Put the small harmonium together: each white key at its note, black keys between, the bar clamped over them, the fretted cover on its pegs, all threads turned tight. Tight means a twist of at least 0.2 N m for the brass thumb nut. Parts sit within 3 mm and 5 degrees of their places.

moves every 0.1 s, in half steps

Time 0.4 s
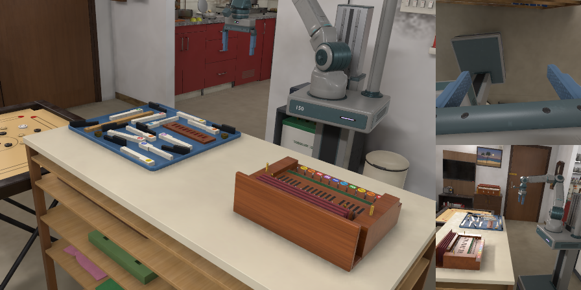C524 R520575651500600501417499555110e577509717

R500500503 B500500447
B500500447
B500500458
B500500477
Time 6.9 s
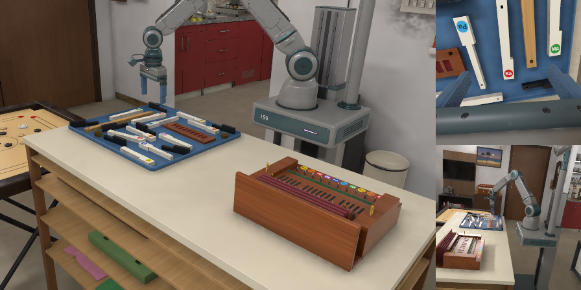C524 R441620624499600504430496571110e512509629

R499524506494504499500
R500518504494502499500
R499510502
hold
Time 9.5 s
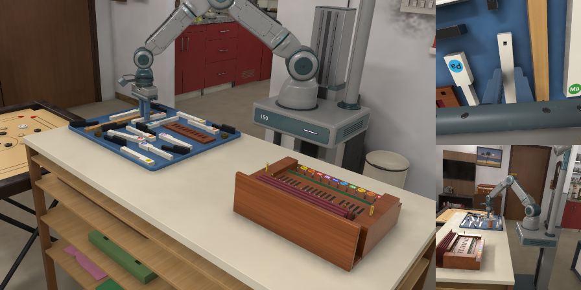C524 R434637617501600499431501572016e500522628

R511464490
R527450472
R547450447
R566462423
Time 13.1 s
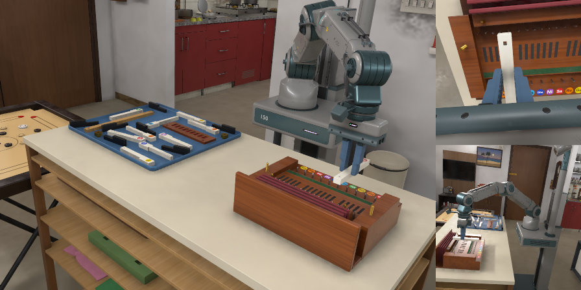C524 R581604453500600500425500566016e572534540

R543508449
R529512464498498499500
R513520482
R501516494
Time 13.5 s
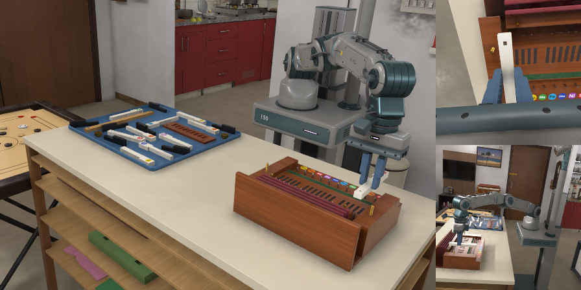C524 R588608445500600500424500565016e579551533

R497506501
hold
R502500501
hold
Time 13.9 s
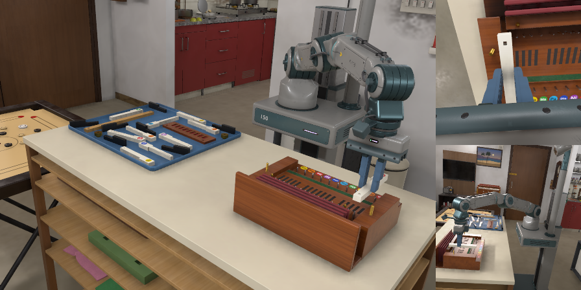C524 R588609445500600499424501565016e579551533

R500498500
hold
R500500500
R500502500
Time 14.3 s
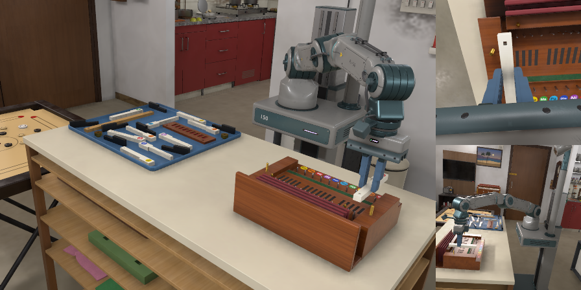C524 R588608445500600499424501565016e579551533

R499506502
R499510502502502501500
R499510502
R501512503
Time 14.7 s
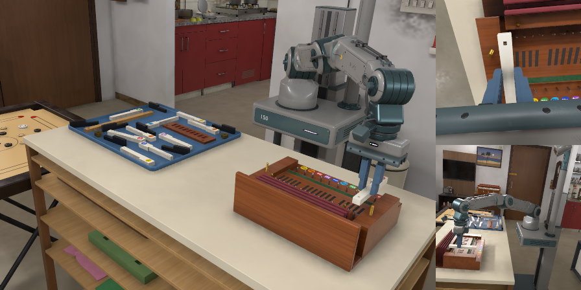C524 R588611445500600500425500566016e579552532

R498510503500502500500
R498510503
R500510500
R500510500
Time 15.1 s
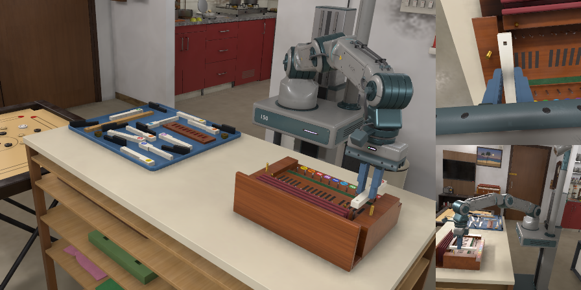C524 R588613445500600500425500567016e579551533

R500510500
R500510500
R498510499
R499512502
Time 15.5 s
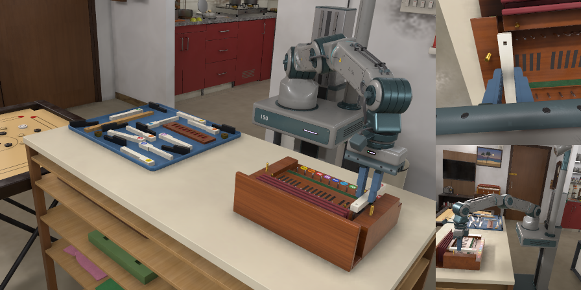C524 R588615445500600500425500566016e579552533

R499512502
R500510500
R500510500
R500510500
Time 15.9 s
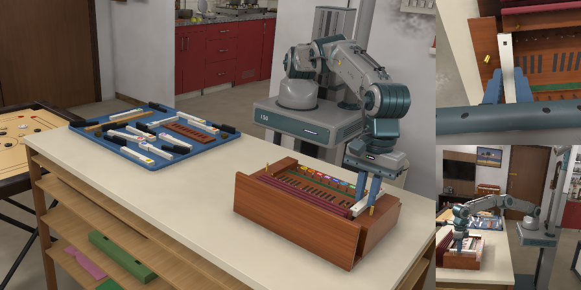C524 R588618445500600500425500566016e578552533

R500510500
R500510500
R500510500
R500510500
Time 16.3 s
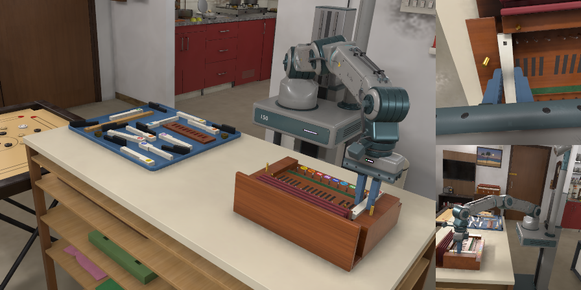C524 R588620445500600500425500567016e578553532

R500500500
hold
hold
hold
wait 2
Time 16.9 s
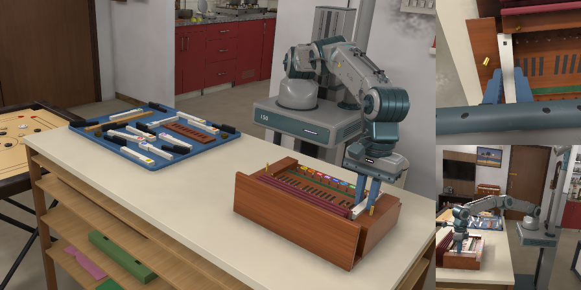C524 R588620445500600500425500567016e578553532

R500500500500500500510
R499500502500500500504
hold
R500500500
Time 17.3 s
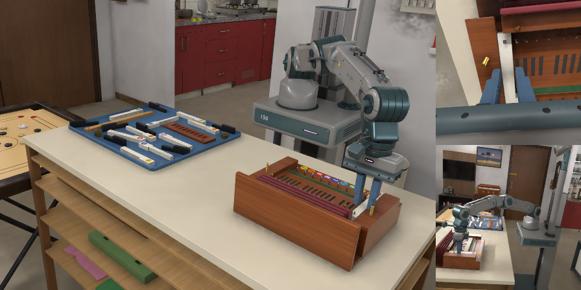C524 R588620445500600500425500567020e578553532

hold
R502490501
R499476502
R490454508500504500500
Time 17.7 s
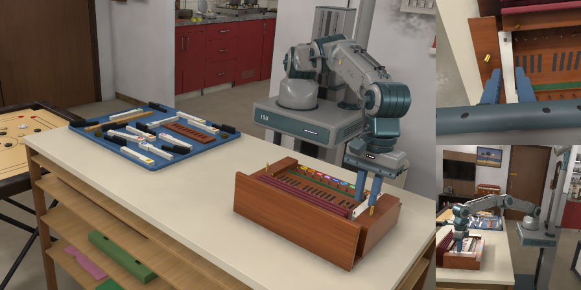C524 R588616445500600500426500567020e578552533

R481438516500506500500
R459448536500512500500
R438478556500518500500
R422496569501524498500
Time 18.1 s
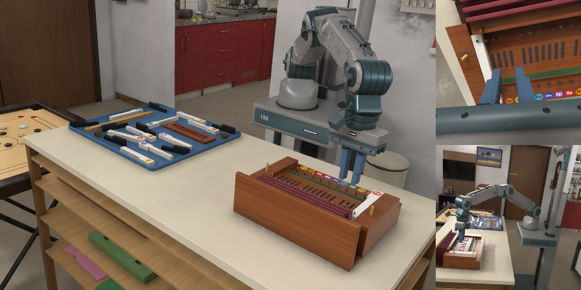C524 R577608454500600500433500574020e572535539

R414500579501526498500
R408500584500528500503
R407498586500528500500
R405498585500528500500
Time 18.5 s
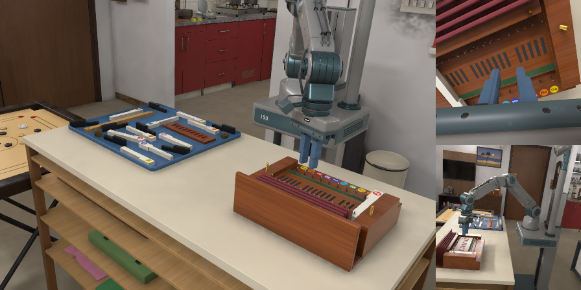C524 R558608472500600500450500587023e561517552

R406500583501528498500
R405500585501530498500
R407500586500530500500
R408502584502528501500e466468552
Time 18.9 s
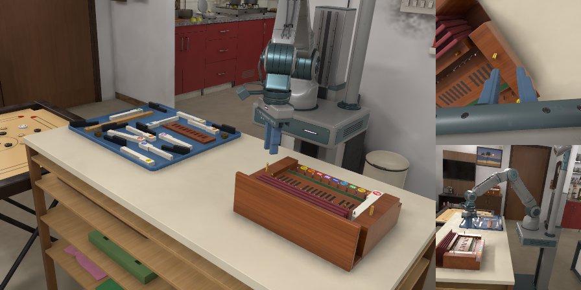C524 R537608490500600499470501596023e554507565

R408506584502528501500
R406510583500528500500
R406512583500528500500
R406514583500528500500
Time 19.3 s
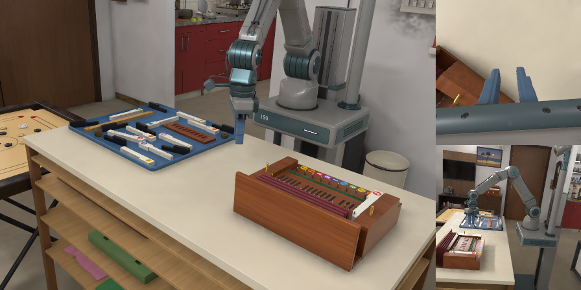C524 R519610506500600500489500599023e547502574

R408518584500528500500
R408518584502528501500
R409518583502528501500
R409518583500528500500
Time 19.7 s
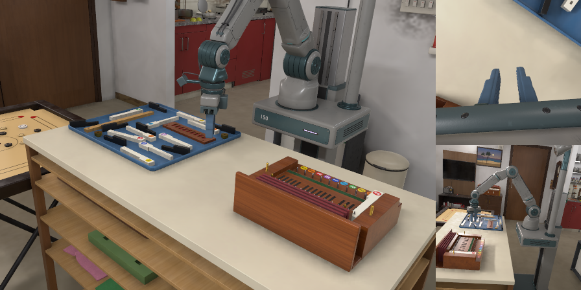C524 R497615526500600500513500599023e541501581

R406518583500528500500
R406518583500528500500
R408518584500528500500
R408516584500528500500
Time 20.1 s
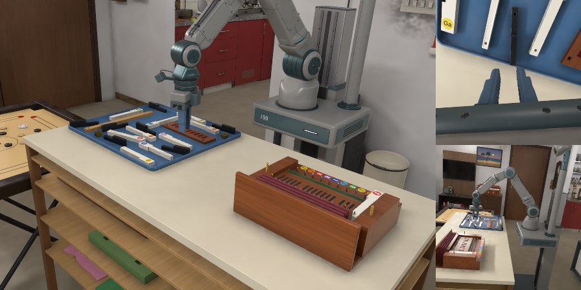C524 R476619544500600500534500594023e532503586

R408516584502528501500
R409518583502528501500
R409518583500528500500e446528530
R408516584500528500500
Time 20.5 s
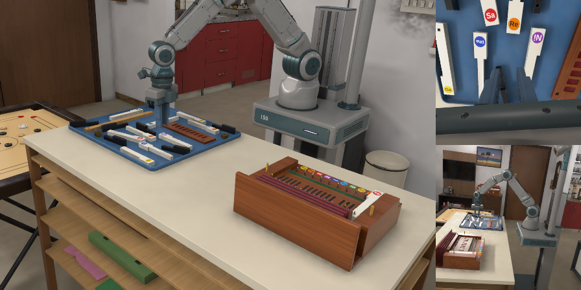C524 R459622560501600500550500586023e521509591

R410516581499526502500
R423516568499522502500
R446510549500516500500
R468506529502510501500
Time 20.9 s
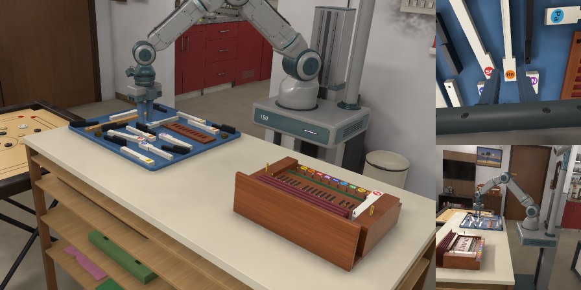C524 R442625575501600500565500576023e511515596

hold
R499500502
R500500500
R500500500
R497504501
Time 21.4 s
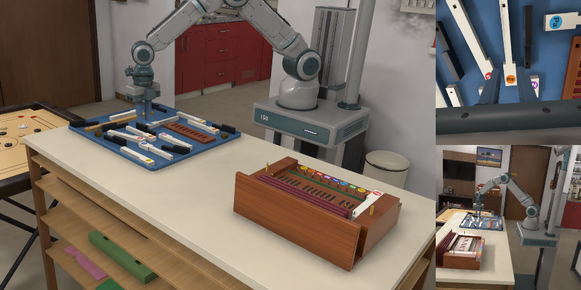C524 R441625576500600500566500576023e510516597

R492510509
R481520519
R471534529
R466542533
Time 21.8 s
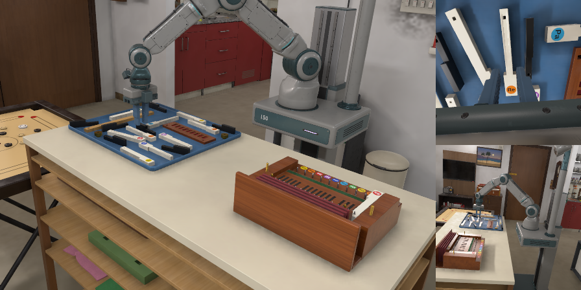C524 R437630580500600500566500576023e507520598

R473544525
R485536517500500500500
R494524506
R499514502
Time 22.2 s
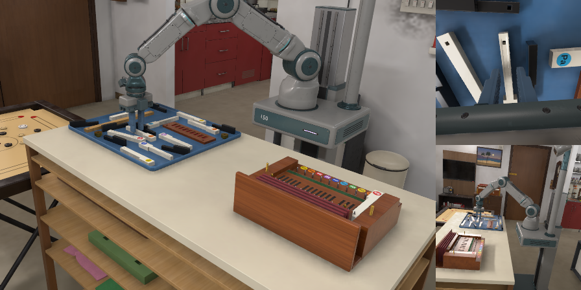C524 R433638584500600500565500576023e502526599

hold
hold
hold
R500500500500500500477
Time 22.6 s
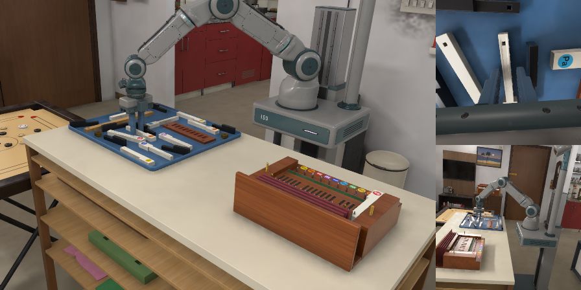C524 R433638584500600500565500576023e501526599

hold
hold
hold
R500494500
R500482500
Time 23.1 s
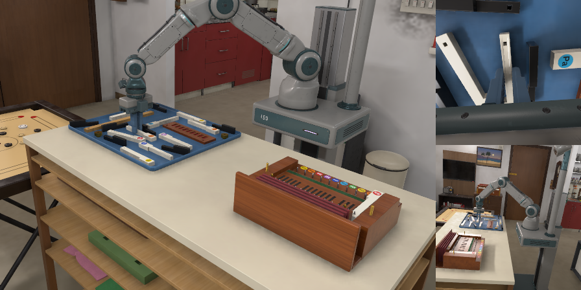C524 R433638584500600500565500576010e502526599

R507468493500498500500
R525454478500492500500
R548448457500486500500
R570456435500480500500
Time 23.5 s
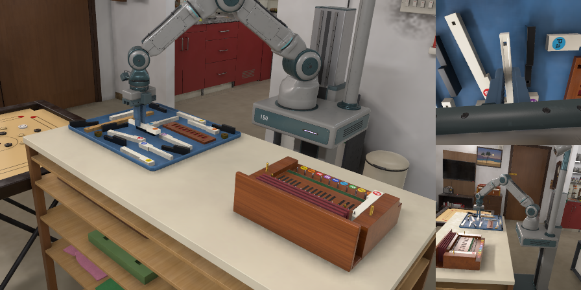C524 R438629579500600500561500579010e507519598

R585468423501474498500
R591472417501472498500
R592472418499472497500e554460481
R592472418498474499500e550464484
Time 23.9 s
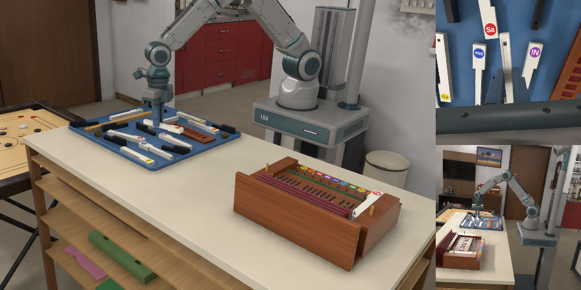C524 R455623564500600500546500589010e520509592

R591472417500474500500e551468482
R592472416500474500500
R591474417501472498500
R590474419501472498500
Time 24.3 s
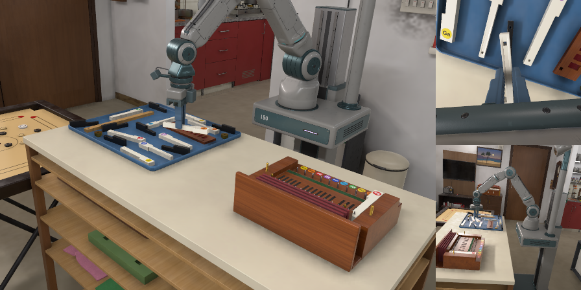C524 R478616544500600500525500597010e531503588

R591474417500472500500
R591472417498474499500
R592472418498474499500
R591472417500474500500
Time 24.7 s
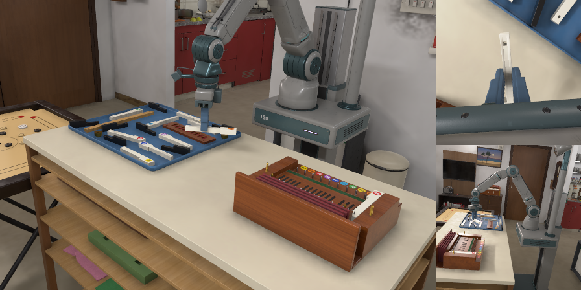C524 R498611526500600500505500600010e540500584

R592474416500472500500
R592480416500472500500
R591486417498472499500
R594492417499472497500
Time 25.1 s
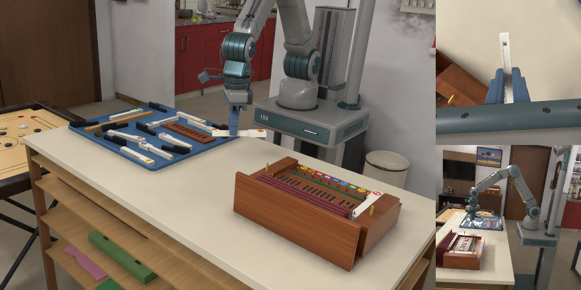C524 R518606508500600500483500599010e548500577

R595496415500472500500
R594500417500472500500
R594500417500472500500
R592500416500472500500
